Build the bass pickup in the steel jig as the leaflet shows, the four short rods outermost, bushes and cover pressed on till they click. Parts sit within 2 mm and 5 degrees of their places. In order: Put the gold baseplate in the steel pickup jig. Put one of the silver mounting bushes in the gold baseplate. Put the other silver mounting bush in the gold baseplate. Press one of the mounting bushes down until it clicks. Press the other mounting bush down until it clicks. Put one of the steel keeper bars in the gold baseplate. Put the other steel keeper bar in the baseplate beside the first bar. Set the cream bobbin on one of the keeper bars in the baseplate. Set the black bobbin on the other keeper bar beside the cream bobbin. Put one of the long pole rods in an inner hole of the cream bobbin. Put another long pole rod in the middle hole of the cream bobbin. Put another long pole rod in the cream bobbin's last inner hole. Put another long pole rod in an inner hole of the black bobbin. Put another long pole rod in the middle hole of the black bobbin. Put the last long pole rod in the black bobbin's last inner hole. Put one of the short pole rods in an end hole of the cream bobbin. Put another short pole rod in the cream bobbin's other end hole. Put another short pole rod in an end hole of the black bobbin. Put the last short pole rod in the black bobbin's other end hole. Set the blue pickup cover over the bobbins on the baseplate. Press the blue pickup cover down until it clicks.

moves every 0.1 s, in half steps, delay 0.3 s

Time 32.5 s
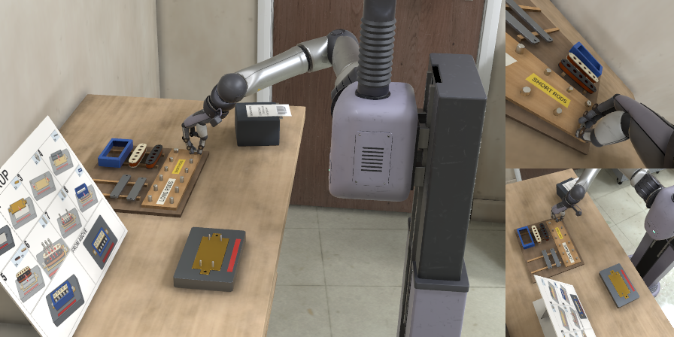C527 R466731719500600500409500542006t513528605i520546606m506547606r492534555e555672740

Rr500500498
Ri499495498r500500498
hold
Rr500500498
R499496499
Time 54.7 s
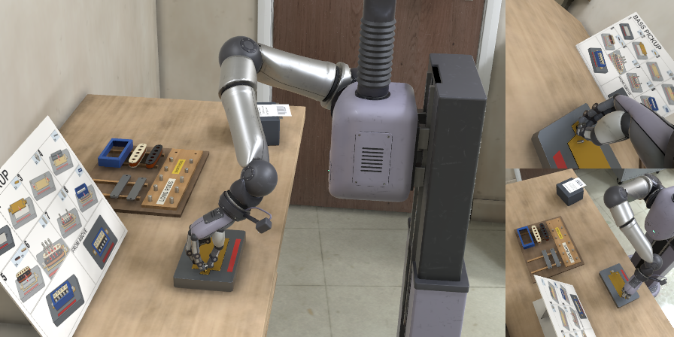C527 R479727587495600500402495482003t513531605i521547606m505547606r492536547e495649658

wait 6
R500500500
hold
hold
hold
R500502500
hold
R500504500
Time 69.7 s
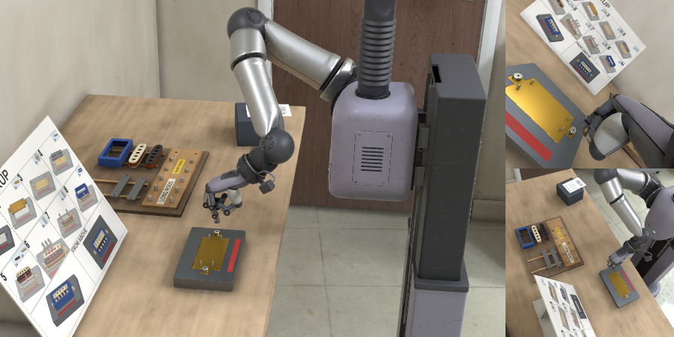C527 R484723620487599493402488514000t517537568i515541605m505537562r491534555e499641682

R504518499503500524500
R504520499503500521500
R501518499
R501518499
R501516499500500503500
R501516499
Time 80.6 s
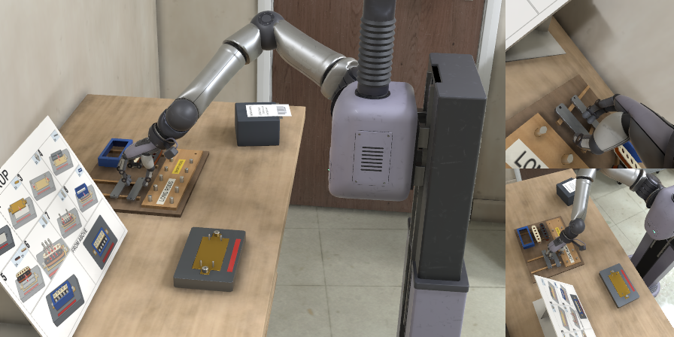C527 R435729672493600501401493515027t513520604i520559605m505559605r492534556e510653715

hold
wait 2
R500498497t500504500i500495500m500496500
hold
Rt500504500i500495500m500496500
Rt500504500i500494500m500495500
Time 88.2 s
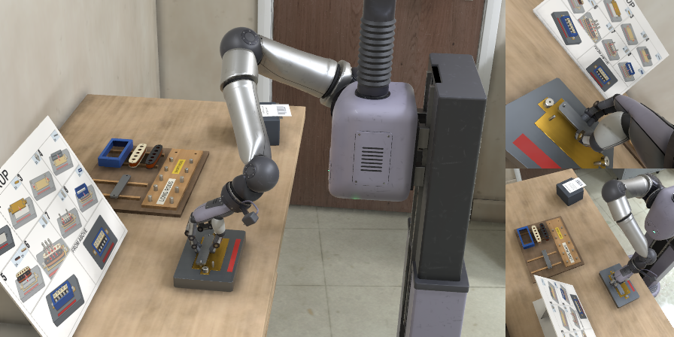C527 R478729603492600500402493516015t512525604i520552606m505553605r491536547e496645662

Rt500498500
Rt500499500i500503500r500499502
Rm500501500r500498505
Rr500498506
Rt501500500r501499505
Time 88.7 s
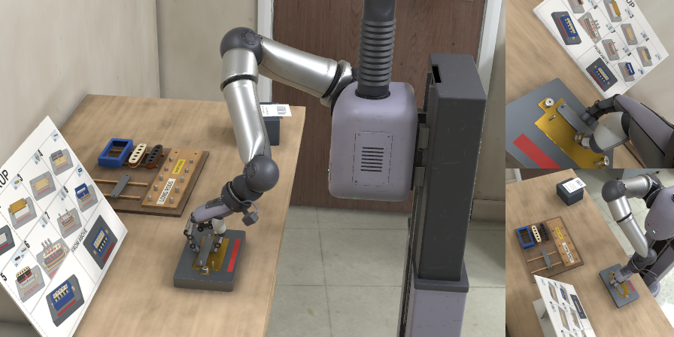C527 R478729603492600500402493516022t512522604i520555606m505556605r491536547e496645662

Rr501500504
hold
Rr500500502
hold
hold
R500478500t500498500i500502499m500502500
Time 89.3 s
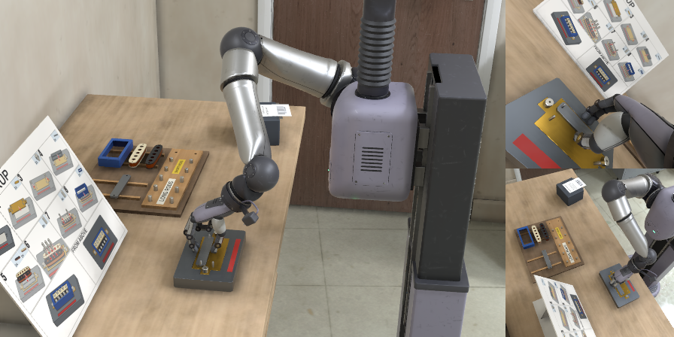C527 R478729603492600500402493516023t513521604i520557606m505557605r492534555e496645662

R498454504
R483428523i500501500
R467418547
R444434575
R427460598
R418484612e519502616
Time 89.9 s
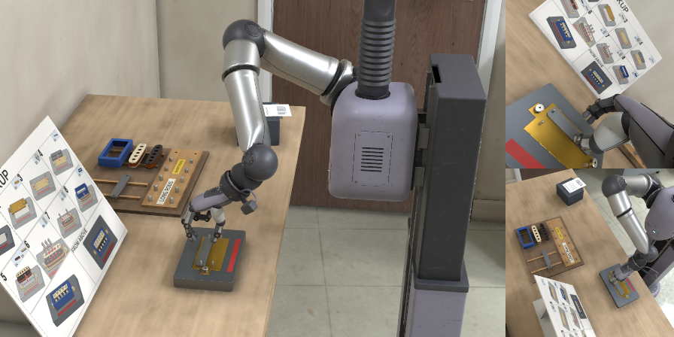C527 R477722605492600500402493516027t513520604i520559605m505559605r492534555e497642665

R412496618e520512614
R412498620501500499500e525516607
R412500620e528518596
R412500620e530520586
R412500618e529522576
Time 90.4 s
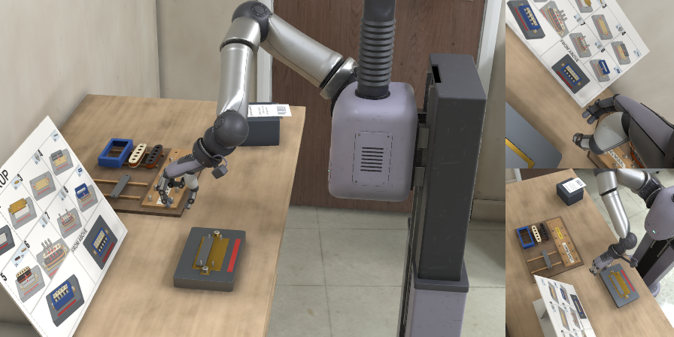C527 R461715626493600500402493516027t513520604i520559605m505559605r492534555e501639687

R412498618e528522566
R412498618e524524556
R412498620503500500500e520522546
R415504618e512528537
R421528607
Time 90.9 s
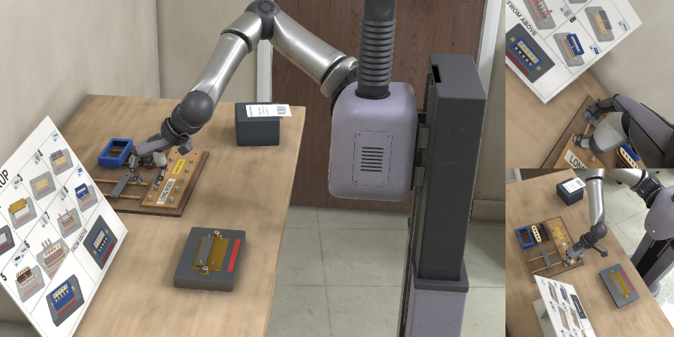C527 R443715651493600500401493516027t513520604i520559605m505559605r492534555e507643705

R435552589
R456568559
R477566531
R492544510
R500522500
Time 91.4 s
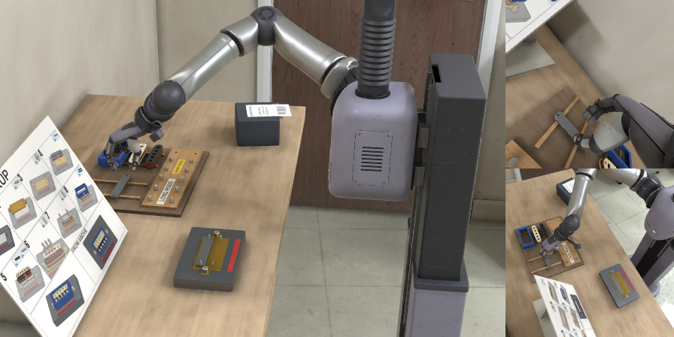C527 R427720673494600501401494516027t513520604i520559605m505559605r492534555e509649712

hold
hold
hold
R500498497
hold
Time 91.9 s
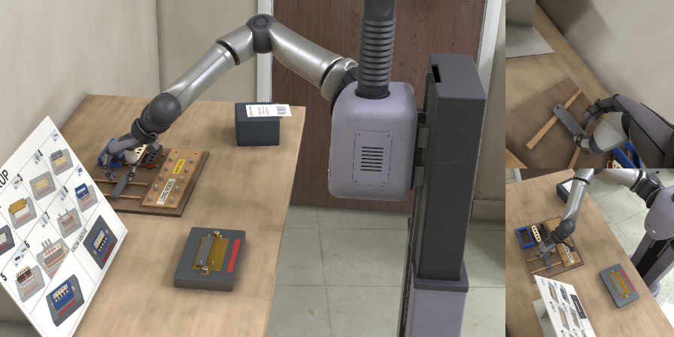C527 R425728676493600501402493516027t513520604i520559605m505559605r492534555e507654712

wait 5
R501510499
R500520497
R500528497
R500526497
R501518499
R501508499
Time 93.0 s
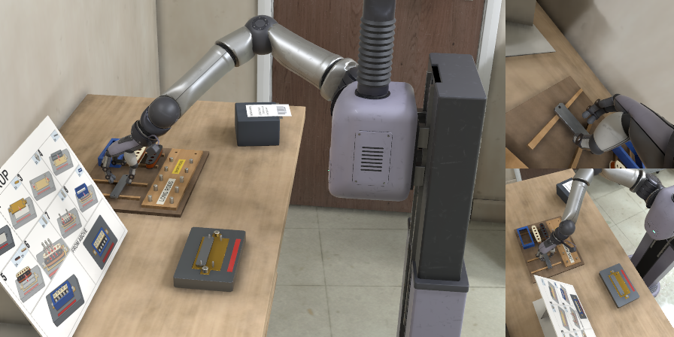C527 R425730676493600501402493516027t513520604i520559605m505559605r492534555e507654712

hold
hold
Rt500504500i500495500m500496500
Rt500505500
Ri500494500m500496500
Rt500504500i500494500m500495500
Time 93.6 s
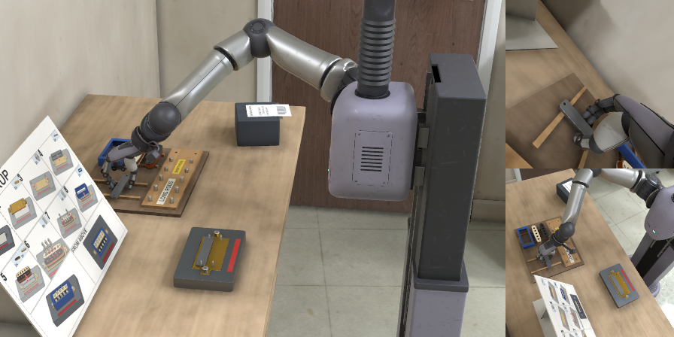C527 R425733676493600501402493516027t513520604i520559605m505559605r492534555e506656711

Rt500499500i500498500
Ri500500499m500495500
R502498496t500505499i499497499m500499499
Rt501512497i499494498m500498498r500500498
Rt502517495i499492498m500496497
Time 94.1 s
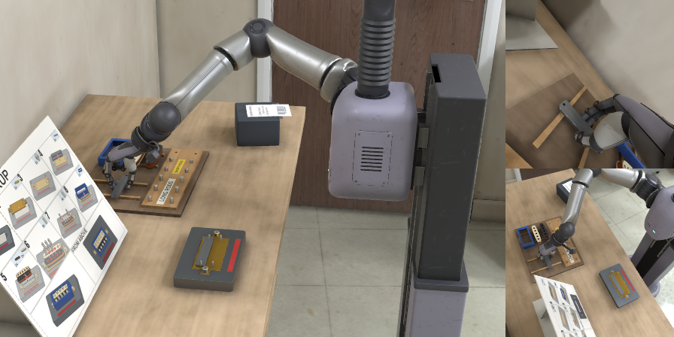C527 R425733676493600501402493516018t513523605i521553606m505553605r492534555e506656711

Rr500500497
Rt502514496i499492498
Rr500500498
Rm500494498r500500498
Rr500500498
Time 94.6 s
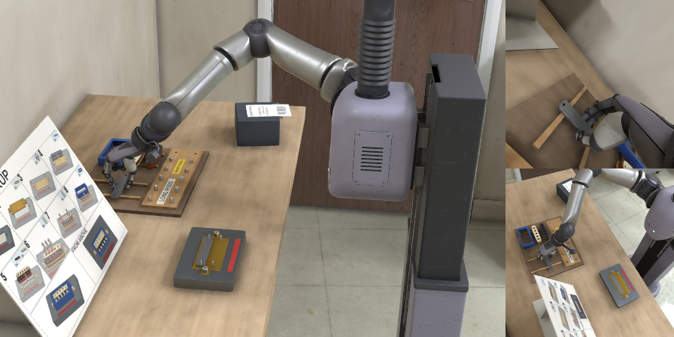C527 R425733675493600501402493516015t513525604i521552605m505553605r492534553e506656711

hold
Ri498492497r500500498
hold
R501496499
Rr500501498
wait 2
R502478496
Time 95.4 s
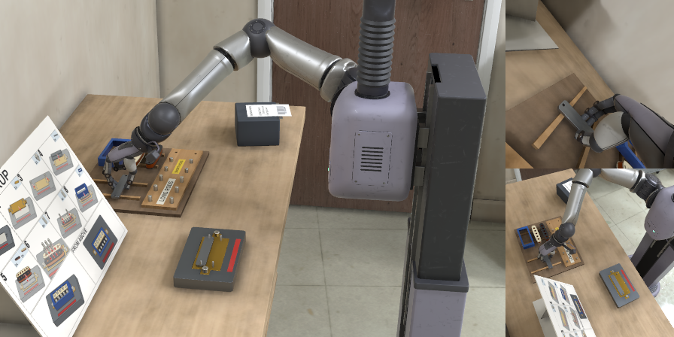C527 R425733675493600501402493516015t513524604i520552605m505553605r492534549e506656711

R503454494r500501499
R512424484
R525408471e525456507
R547414444e523454501
R568434420e516460494
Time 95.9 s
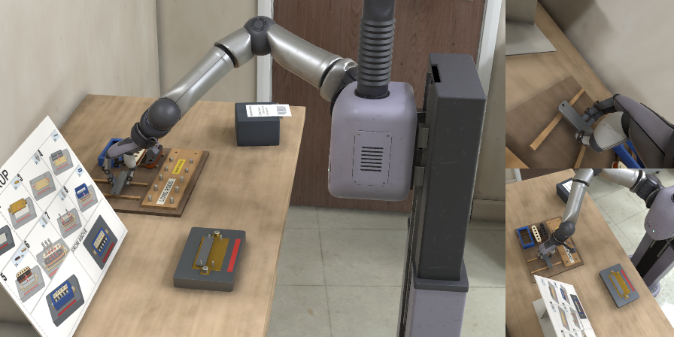C527 R425729675493600501402493516015t513524604i520552605m505553605r492535547e506654711

R583462401
R589482392500498500500
R592494390
R592498390
R593498388500498500500
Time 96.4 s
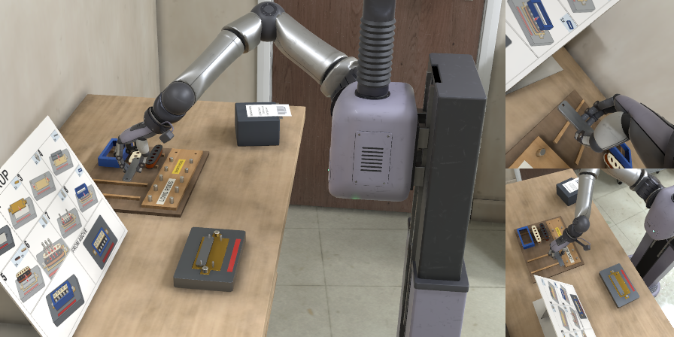C527 R436715662493600501402493516015t513524604i520552605m505553605r492536547e510646711

R590498388
R590498388500496500500e472482428
R592500390e471486421
R593500388
R593500388
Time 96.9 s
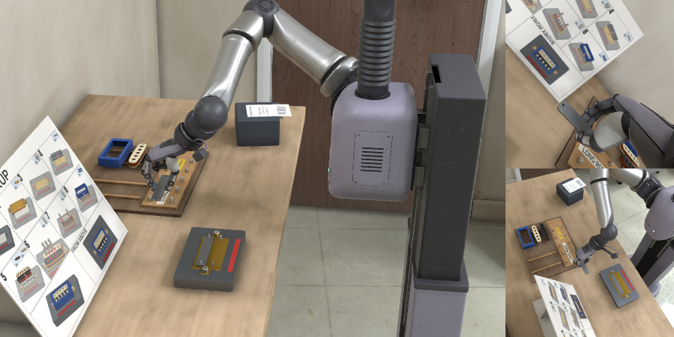C527 R454715639493600501401493515015t513524604i520552605m505553605r492536547e507640701

R593500388500498497500
R590502391
R583520401500498500500
R572542416500498500500
R550558441
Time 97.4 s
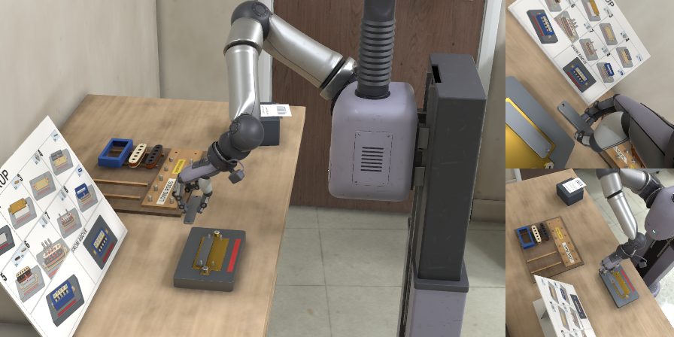C527 R473715616493600501401493513015t513524604i520552605m505553605r492536547e501637682

R527558467
R509540489
hold
R501506501
hold
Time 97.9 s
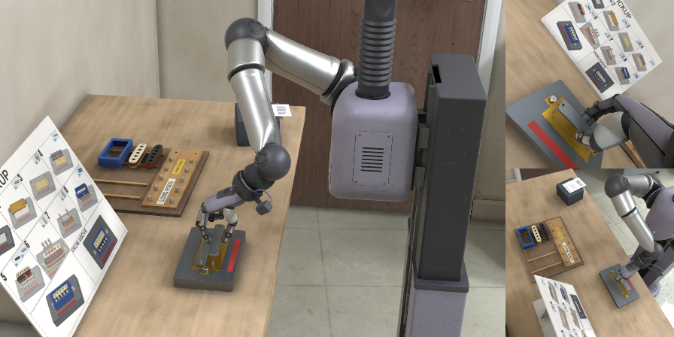C527 R484724603493600501401493512015t513524604i520552605m505553605r492536547e498640663

hold
hold
hold
hold
R500500500
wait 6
Rt503513496m499495498
R500500500500502500500
R501502501497506500500
R501502501497508500500
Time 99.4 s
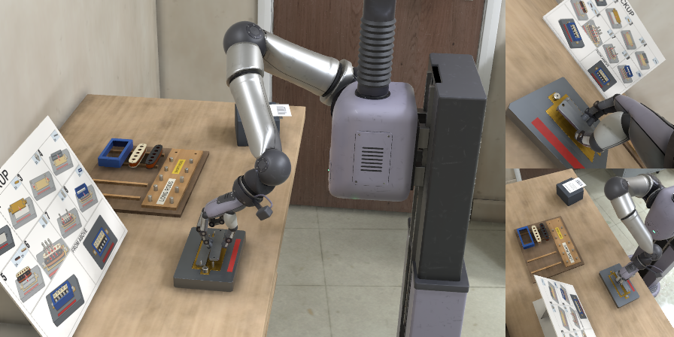C527 R484726603494600501401493512015t513524604i520552605m505553605r492536547e497642662

R501504501497508500500
R500504500
R500506500
R500506500
R501506499
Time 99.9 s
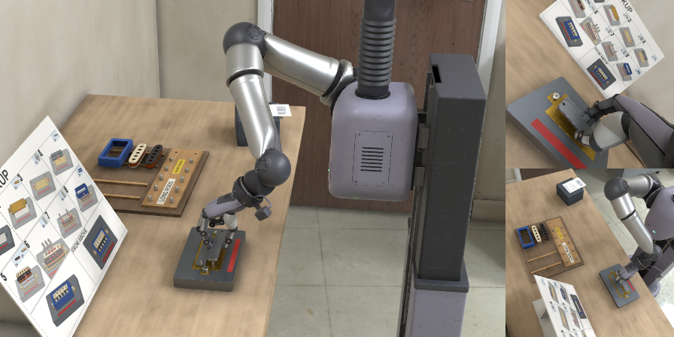C527 R484726603494600500401494516015t514524604i520552605m505552605r492536547e497642661

R501506499
hold
R500504500
R500504500t501513496i499491497
hold
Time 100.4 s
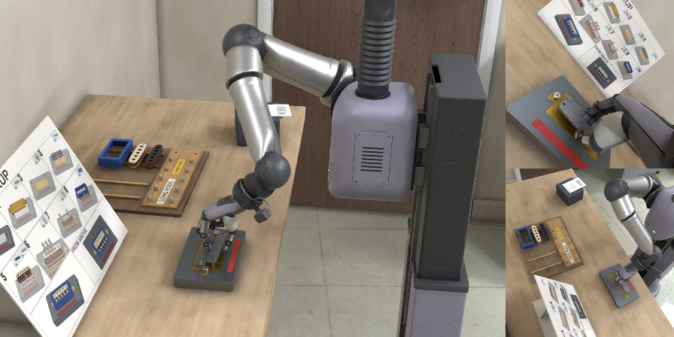C527 R484727603494600500402494517015t514524604i520552605m505552605r492536547e497643661

hold
R500492500
R500482500
R500480500m500496499
hold
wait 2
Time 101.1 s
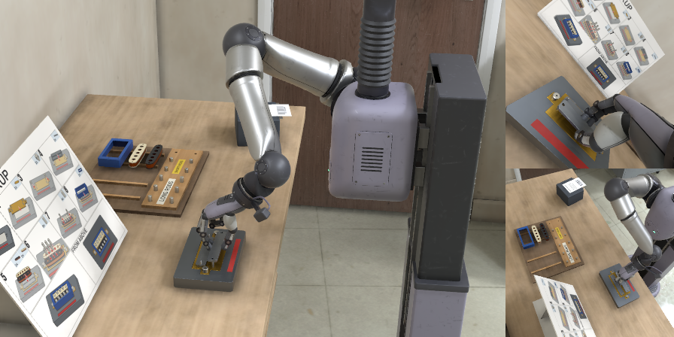C527 R484726603494600500402494517015t513524604i521552605m505552605r492536547e497643661

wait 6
R501502499
R501506499503498500500
R501508499
R501508499
R500506500
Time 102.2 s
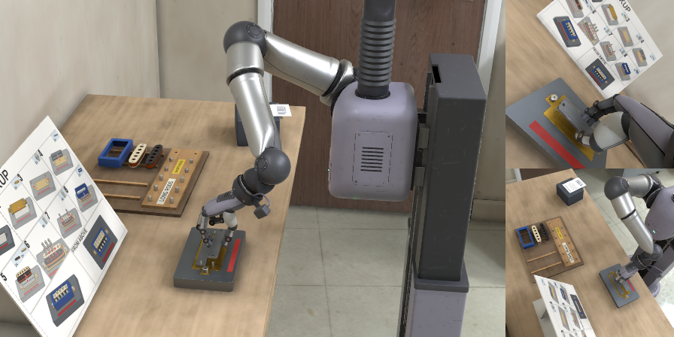C527 R484725603494600500402494517015t513524604i521552605m505553605r492536547e498642662

R500506500
R500506500
R501506499
R501506499
hold
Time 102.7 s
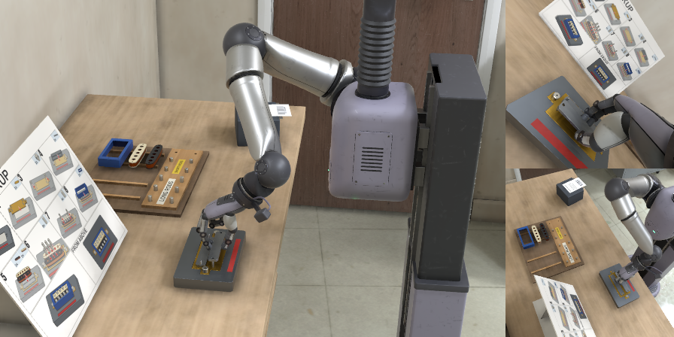C527 R484727603494600501401494516015t513524604i521552605m505553605r492536547e497643661

R501502501
hold
hold
hold
R501500499t501510498i498493498m500496499
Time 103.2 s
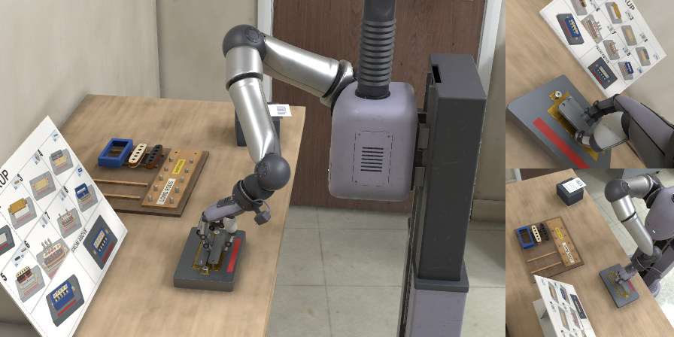C527 R484728603494600501401494516015t513524604i521552605m505553605r492536547e497643660

Rt500503499i499498499m500499499
Rt500499500i500501500m500501500
Rt500498500i501502500m500502500
Rt500498500i501502500m500503500
Ri500502500
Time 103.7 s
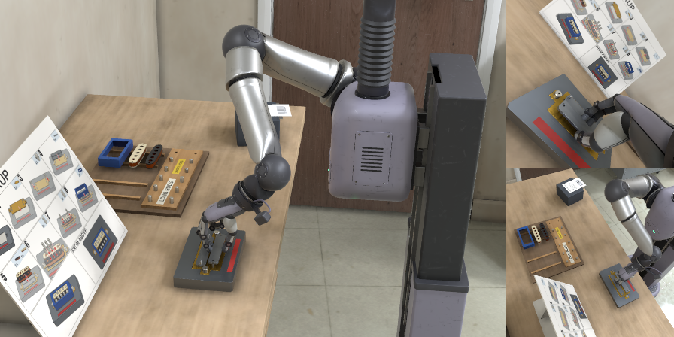C527 R484728603494600501401494516017t512523604i520552605m505553605r492536547e497643660

Rt501500500i500503500m500502500r500499503
Rt501500500i499503500r500499504
Rr500499504
Rr500499505
Rt499500500r500499505
hold
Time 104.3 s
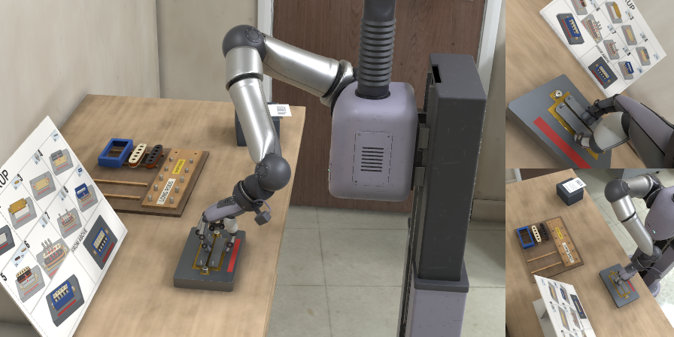C527 R484728603494600501401494516022t513522604i521556605m505556605r492535549e497643660

hold
R500478500t500498500i500502500m500503500e501494513
R498456504
R487432525
R476422551501500501500
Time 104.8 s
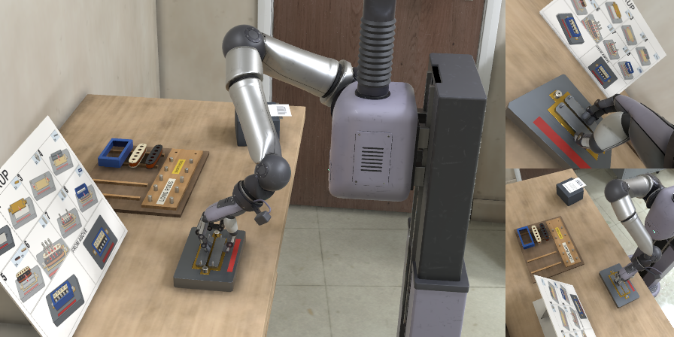C527 R484728603494600501401494516023t512522604i520557605m505557605r492534555e497643660

R461438582501500504500
R448462607
R440486622500500506500
R440496627500500506500
R440500630501500507500e537508624
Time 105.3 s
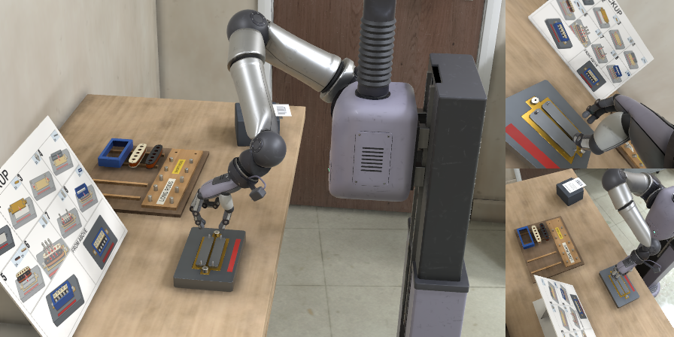C527 R481717609493600501402493516027t512520604i520559605m505559605r492534555e500637671

R439500629502500509500e544514620
R439500629502500509500e551520616
R439500629502500509500e556524609
R439498629502500509500e560526602
R439500629e562530592
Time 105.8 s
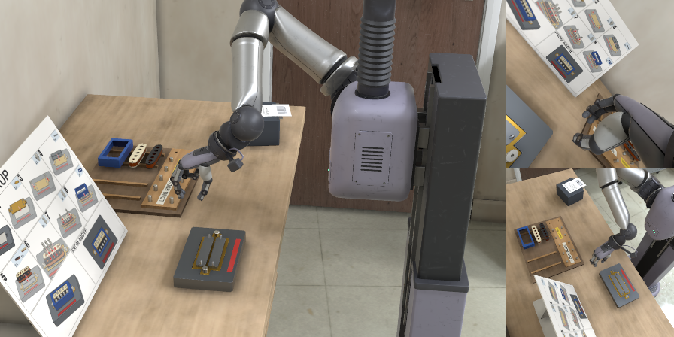C527 R468715635488599501402488516027t512520604i520559605m505559605r492534555e506637697

R440500627502500509500
R440500627
R439498629502500509500
R437498627502500509500
R437498627502500509500e546534545
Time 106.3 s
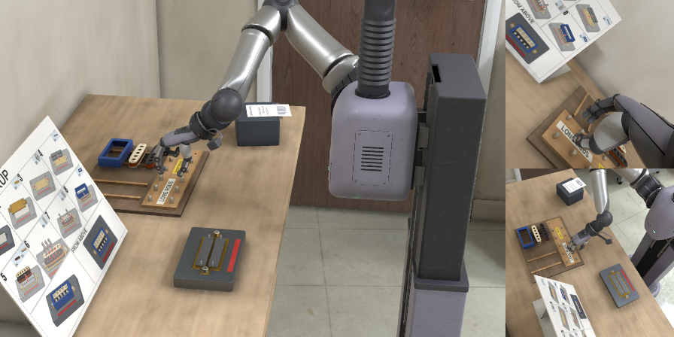C527 R455715662483599502403483515027t512520604i520559605m505559605r492534555e519642717

R437500627501500507500
R439500629501500507500
R439502626
R443520616503500506500
R451540601
